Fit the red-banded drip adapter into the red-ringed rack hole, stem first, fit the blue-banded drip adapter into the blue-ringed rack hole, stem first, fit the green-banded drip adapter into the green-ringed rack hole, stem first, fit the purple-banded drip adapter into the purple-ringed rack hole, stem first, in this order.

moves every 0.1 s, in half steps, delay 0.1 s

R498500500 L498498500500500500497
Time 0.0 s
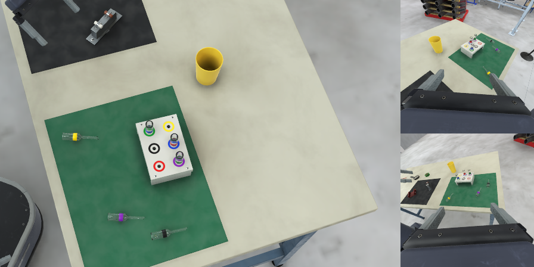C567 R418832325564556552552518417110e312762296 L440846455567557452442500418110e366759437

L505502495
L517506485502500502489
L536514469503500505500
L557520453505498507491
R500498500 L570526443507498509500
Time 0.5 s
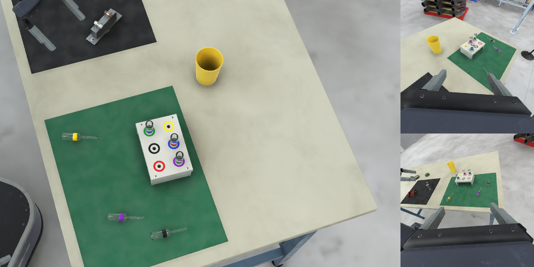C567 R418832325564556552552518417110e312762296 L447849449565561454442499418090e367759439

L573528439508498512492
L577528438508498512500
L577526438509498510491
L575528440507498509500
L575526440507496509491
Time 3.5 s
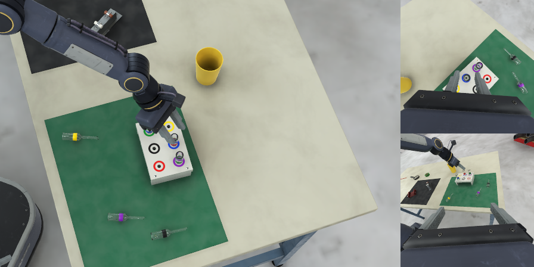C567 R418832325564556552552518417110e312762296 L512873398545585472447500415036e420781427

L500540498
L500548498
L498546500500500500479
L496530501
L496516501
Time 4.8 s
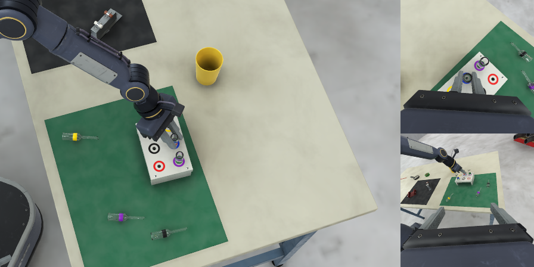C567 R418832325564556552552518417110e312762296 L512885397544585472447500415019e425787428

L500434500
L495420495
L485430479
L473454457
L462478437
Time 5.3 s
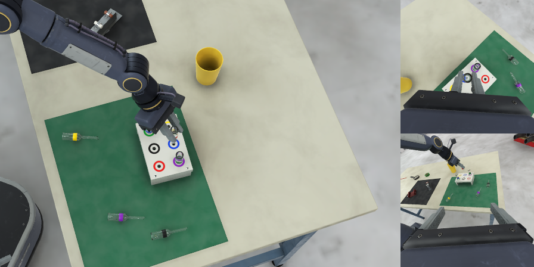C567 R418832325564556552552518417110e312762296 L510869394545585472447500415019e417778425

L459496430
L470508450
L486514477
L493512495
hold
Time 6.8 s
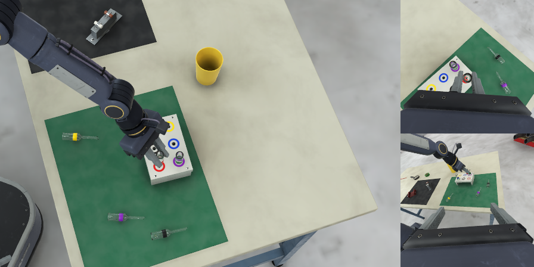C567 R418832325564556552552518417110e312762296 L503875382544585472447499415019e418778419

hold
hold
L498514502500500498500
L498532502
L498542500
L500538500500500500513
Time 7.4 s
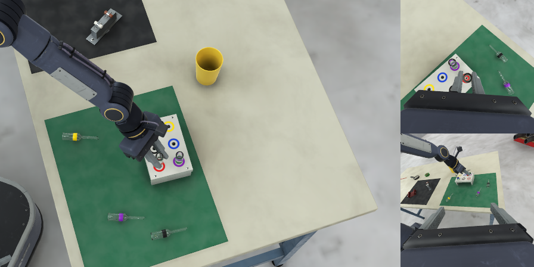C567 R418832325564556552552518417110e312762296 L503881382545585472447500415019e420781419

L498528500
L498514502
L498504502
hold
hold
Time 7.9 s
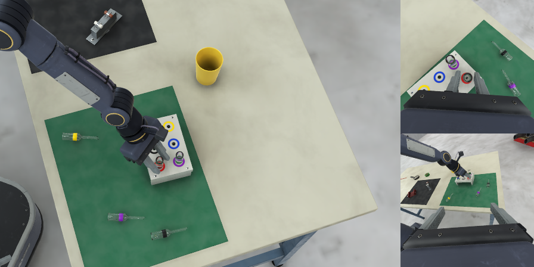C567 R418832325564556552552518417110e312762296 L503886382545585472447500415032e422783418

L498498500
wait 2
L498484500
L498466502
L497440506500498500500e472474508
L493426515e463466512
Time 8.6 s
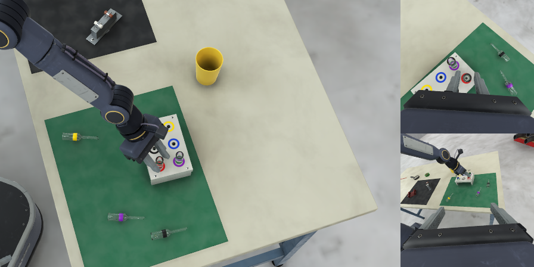C567 R418832325564556552552518417110e312762296 L503879382545585472447500415032e419779419

L485444542502494500500e464468520
L477472573502488502503
L475500589502484502500
L475512587500486502500
L478514567500490502500
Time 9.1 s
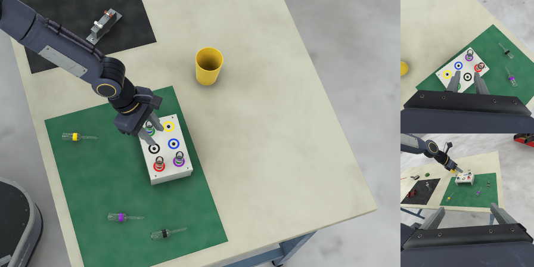C567 R418832325564556552552518417110e312762296 L498872400547586477456500410032e411773427

L487508542500492502500
L493502519
hold
hold
hold
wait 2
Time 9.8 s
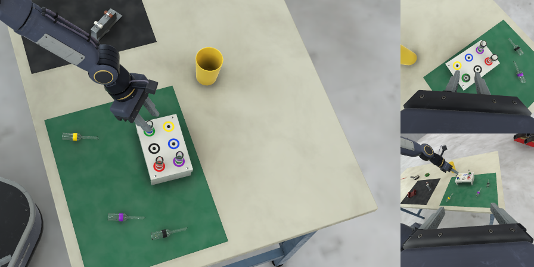C567 R418832325564556552552518417110e312762296 L496874406547586479460499409035e410773430

L498518500
L498538500
L498550502
L500546502500500498480
L498534502
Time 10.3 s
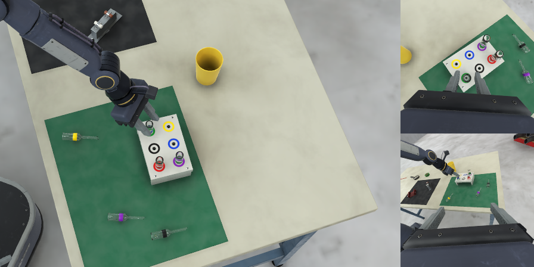C567 R418832325564556552552518417110e312762296 L496883406547586479459500409035e415777430

L498516500500500500500
L498506500
L498500500
hold
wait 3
L498482500
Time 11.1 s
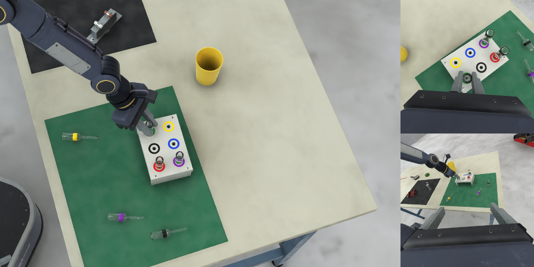C567 R418832325564556552552518417110e312762296 L496886406547586479460500409019e416778430

L498462500
L498434500
L503420496
L522432490500506500500
L542458477500512500500e514510498
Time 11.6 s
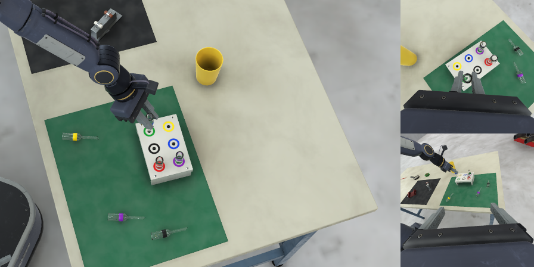C567 R418832325564556552552518417110e312762296 L498870405546586478458500409019e409772428

L565480464500516500500e539530494
L571496463500518498500
L549508472500514498500
L522514488
L505510495
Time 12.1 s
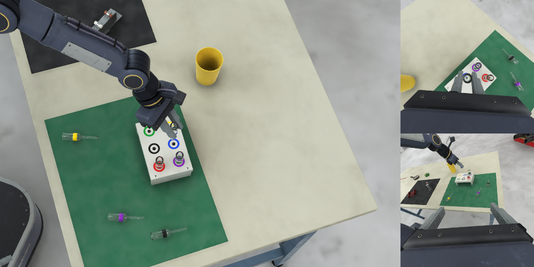C567 R419832325564556552552518417110e312762296 L512870398544586473447500415019e419780426

hold
L498498502
hold
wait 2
L498508500
L498516500
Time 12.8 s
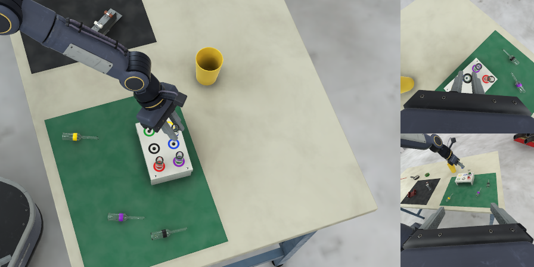C567 R418832325564556552552518417110e312762296 L512871397544586473447500415019e420781426

L498518500
L498512500
L498510500
L498510500
hold
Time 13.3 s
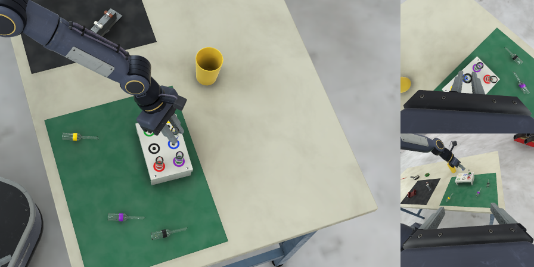C567 R418832325564556552552518417110e312762296 L512876397544586473448500415019e422783426

hold
hold
L498514502
L498532500500500502500
L498540500
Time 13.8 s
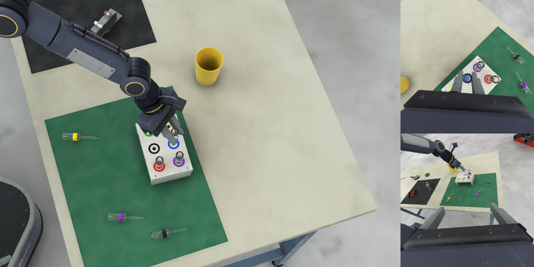C567 R418832325564556552552518417110e312762296 L512879397543586473447500415019e423784426

L500538502500500500513
L498528502
L498514500
hold
L498502500
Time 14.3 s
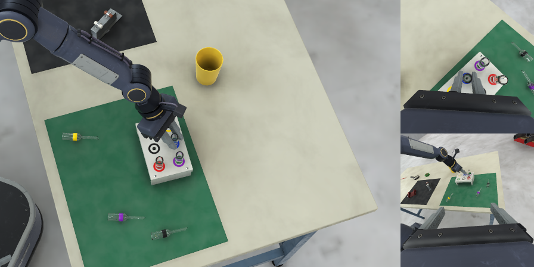C567 R418832325564556552552518417110e312762296 L512886397543586473447500415032e426787426

hold
hold
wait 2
L498484502
L498468500
L498446498500504500500
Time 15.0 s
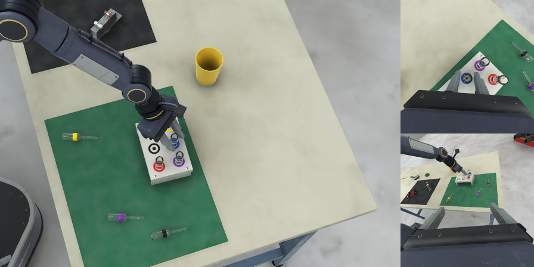C567 R418832325564556552552518417110e312762296 L512884398543586473447500415032e425786426

L499432494500508500500
L500448488500516500500
L504472478500526500500
L504494474500532500500
L504500474500534500503
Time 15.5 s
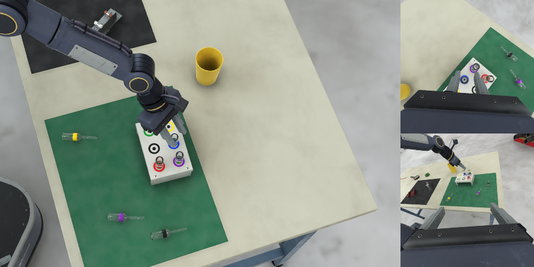C567 R418832325564556552552518417110e312762296 L513873394539586467435500424032e423785428

L504502474498534500500
L503500472498534500500
L502500474498534498500e522534514
L502502476496530497500e520532514
L503502484496522497500
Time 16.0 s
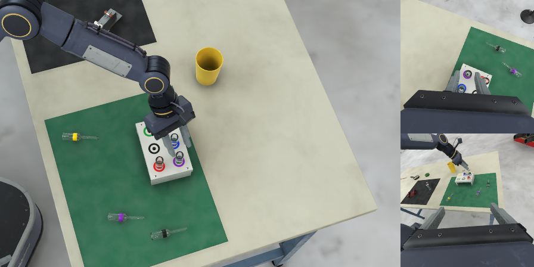C567 R418832325564556552552518417110e312762296 L514873387527586456414500448035e429793431

L500498488498514498500
hold
hold
hold
L500518502
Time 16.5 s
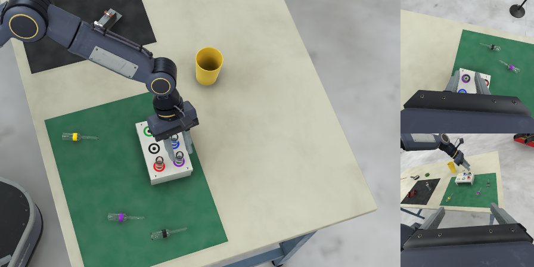C567 R418832325564556552552518417110e312762296 L515874385523585453410500456035e430794431

L500538502
L498548500
L498546500500500500480
L498532502
L498518502
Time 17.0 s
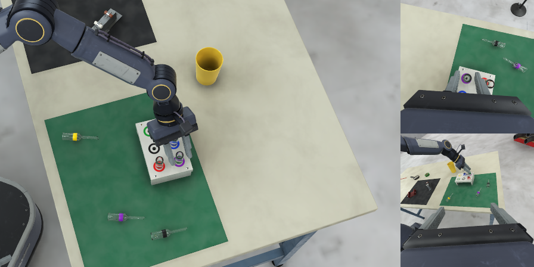C567 R418832325564556552552518417110e312762296 L515884385523585453410500456035e433800432

L498506500
hold
hold
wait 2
L498484500
L498464500
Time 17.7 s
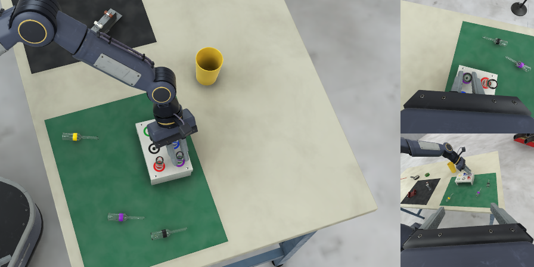C567 R418832325564556552552518417110e312762296 L515885385523585452410500456019e433799431

L498436502
L496416501
L493406505500498500500
L490408509500494500500
L478430523502482502500
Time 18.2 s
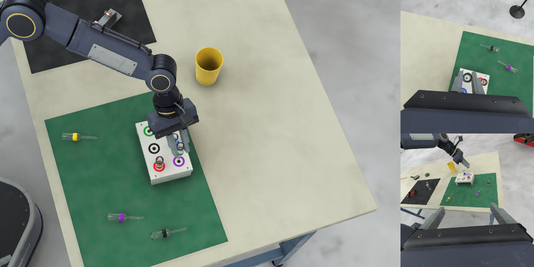C567 R418832325564556552552518417110e312762296 L514866386524585453411500455019e427789431

L465458537502472502500
L456486547502466502500
L453508549502462502500
L453518549502462500500
L455520549502464500500
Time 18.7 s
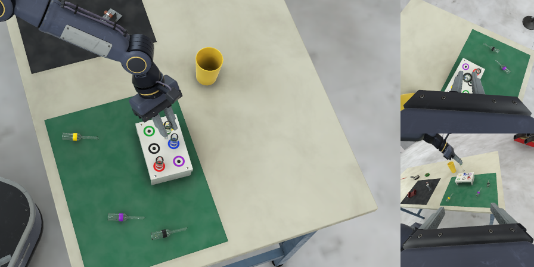C567 R418832325564556552552518417110e312762296 L504860396535586463428499431019e412776434

L460528546500466500500
L465534537498472498500
L478536523500482498500e495498507
L490532510
L497520504500498500500
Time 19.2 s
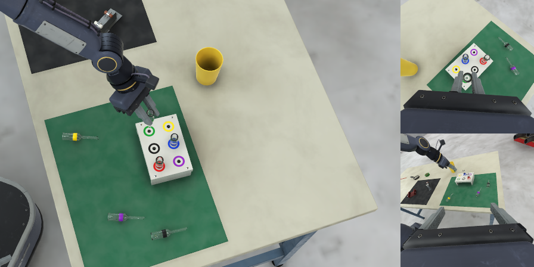C567 R418832325564556552552518417110e312762296 L496868406544585472447500415019e408773435

hold
L496498499
hold
L498500500
L498508500
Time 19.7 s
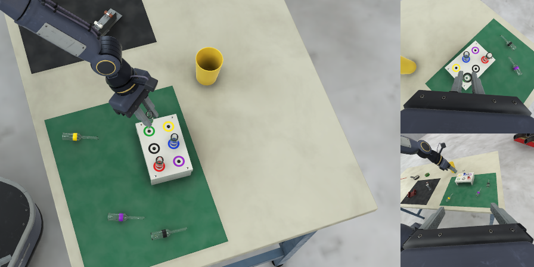C567 R418832325564556552552518417110e312762296 L496870406544585472447500415019e408773436

L496514501500500498500
L496516501
L498514500
L498512498
L498510500
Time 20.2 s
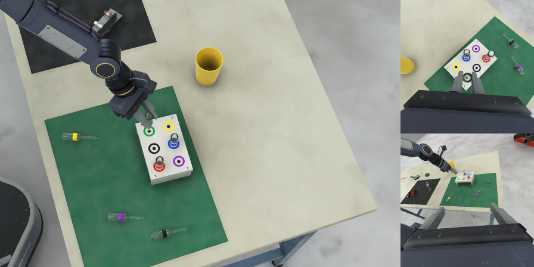C567 R418832325564556552552518417110e312762296 L496874406545585472447500415019e410775436

hold
L498500500
hold
hold
L498514500498500498500
L498532500
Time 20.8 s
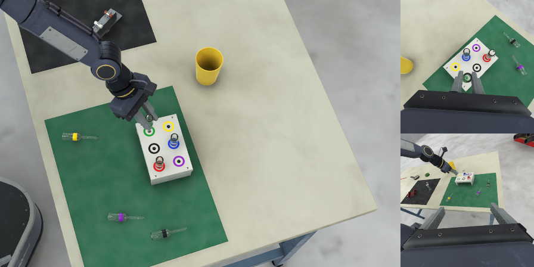C567 R418832325564556552552518417110e312762296 L496875406545585472447501415019e411776436

L498542502
L500538500498500500513
L498528500
L498514502
hold
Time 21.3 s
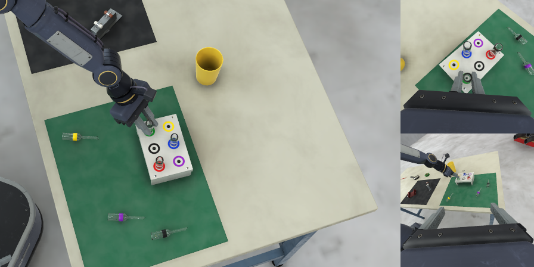C567 R418832325564556552552518417110e312762296 L496885406545584471447500415023e416780438

L498500500
hold
hold
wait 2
L498482500
L498462500
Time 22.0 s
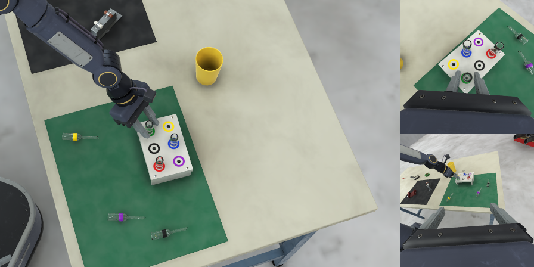C567 R418832325564556552552518417110e312762296 L496884406545584471447500415032e415780438

L496436497503504496500
L495420491507510495500
L490440478518524489500
L486470465529538483503
L483494457534548479500
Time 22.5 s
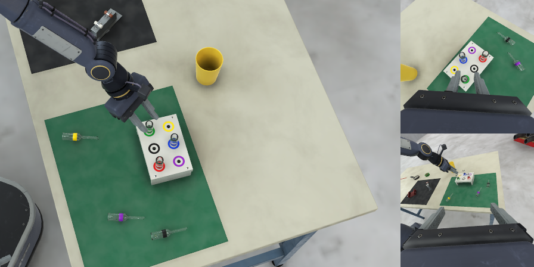C567 R418832325564556552552518417110e312762296 L494870401548584474434515426032e407772433

L481506454536550478500
L481512456538550478500
L481512454538548478500
L481512454538548480500
L479512454539550482503
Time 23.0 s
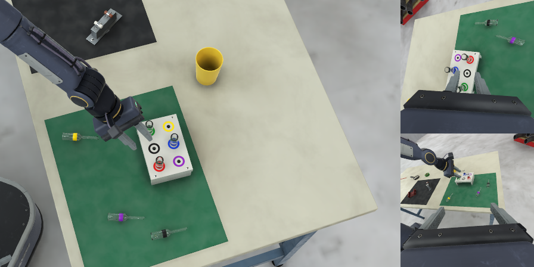C567 R418832325564556552552518417110e312762296 L490873389554582480416549475035e406769421

L481512456539548482500
L481512456541546483500
L481512454543548483500
L481510454543548485503
L481510456541546485500
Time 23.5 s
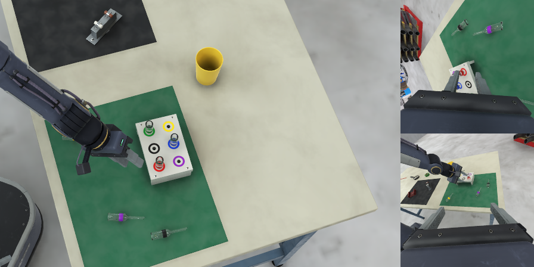C567 R418832324564556552552518417110e312762296 L485877376559580486427559534041e402769399

L481512458543544485500
L481512456545546487500
L483510457545546487500
L483512457545546487500
L481512456544544489504
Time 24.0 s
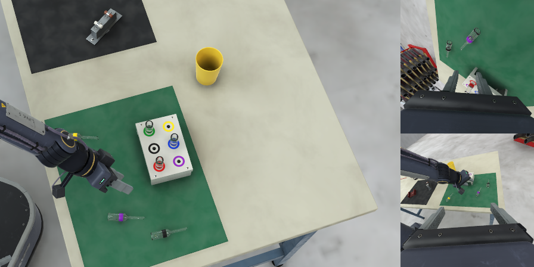C567 R418832324564556552552518417110e312762296 L480880364564577492460541582041e393775374

L481510458546542492500
L481512458546542492500
L484516461544540491500
L486522465538534492500
L489526480523520496500
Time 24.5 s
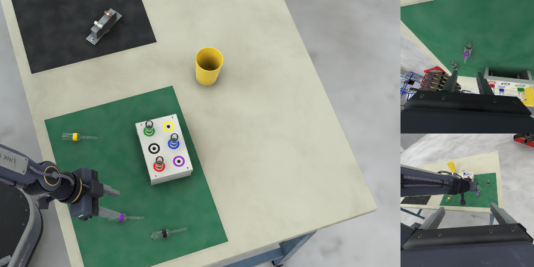C567 R418832324564556552552518417110e312762296 L476884353568573499498504600045e383784358

L495528493508508499500
L500518500502502500500
L500504502
hold
hold
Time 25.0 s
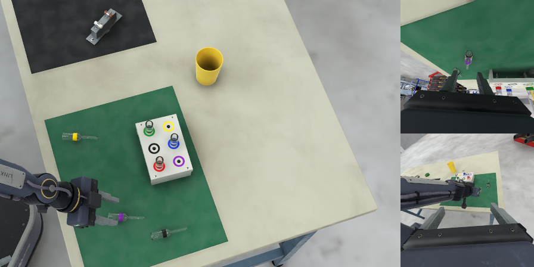C567 R418832324564556552552518417110e312762296 L475888352568573499501500600045e382788354

hold
hold
L499500504
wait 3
L498518502
L496538501
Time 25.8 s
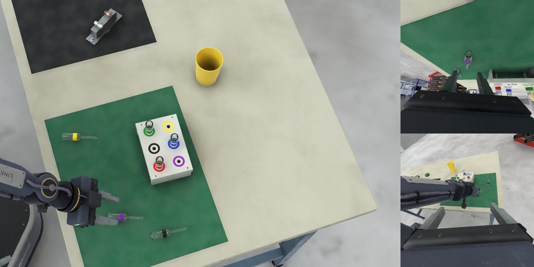C567 R418832324564556552552518417110e312762296 L475889352568573499501500600045e382790353

L496548501
L498544502500500500470
L500534502
L499518504
L497506504
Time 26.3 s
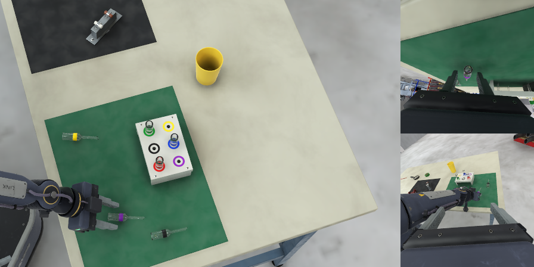C567 R418832324564556552552518417110e312762296 L475900352568573499501500600045e381801345

hold
hold
hold
hold
hold
L500484502
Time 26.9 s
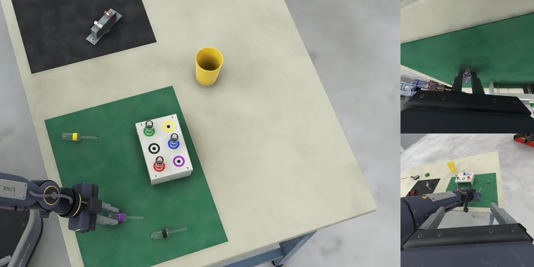C567 R418832324564556552552518417110e312762296 L475901352568573499501500600019e381802345

L500464502498500500500
L501440504494498501500
L507422509488494502500
L519432519471484505500
L531454530456476511500
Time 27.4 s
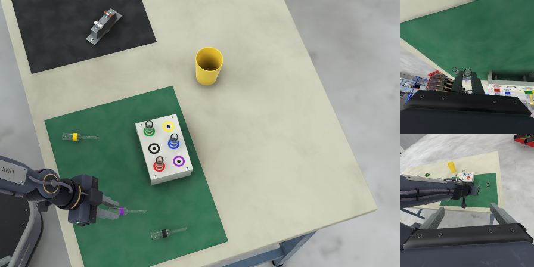C567 R418832324564556552552518417110e312762296 L477885354567574495495512599019e386784359

L537470533449472516500
L537474535446468517500
L535474534448468520500
L535474532450470522500
L535474532452470522500
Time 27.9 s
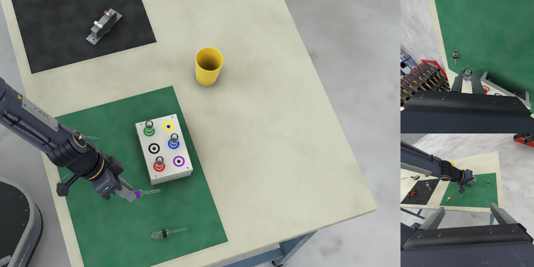C567 R418832324564556552552518417110e312762296 L487879362558578476463551578019e407773397

L535474532454470523500
L533474532455470527500e543530643
L533474532454470531500e535538630
L533474532454470533500
L535474532454468535500
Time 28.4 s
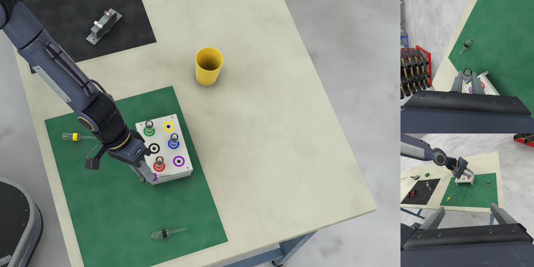C567 R418832325564556552552518417110e312762296 L497872371547578458430562536019e418780433

L535474532456468535500
L533474532459470538500
L533474532461470540500
L535474532462470542500
L535474534464470545500
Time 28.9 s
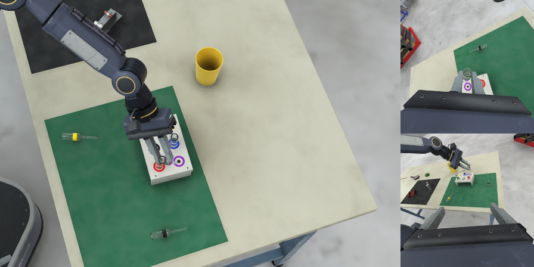C567 R418832325564556552552518417110e312762296 L507865380534573441407536492019e422791447

L533476532468472545500
L526494527473478538500
L521516522481484531500
L512528512489490518500
L504530503495496507500
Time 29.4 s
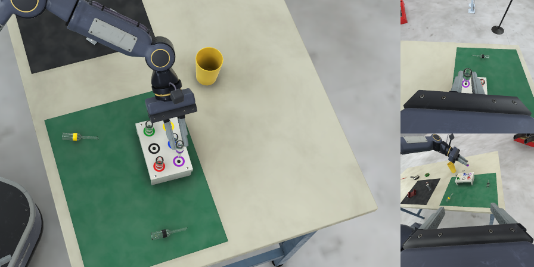C567 R419832325564556552552518417110e312762296 L514866387522568430405500470019e429801448

L498520500500498500500
hold
hold
hold
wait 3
L498498498
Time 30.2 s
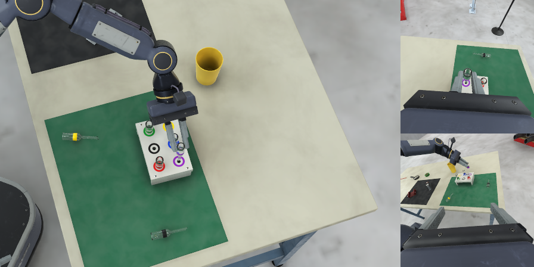C567 R418832325564556552552518417110e312762296 L514868387523568430405500469019e429802448

hold
hold
hold
L496502501
L496508501
L496512499
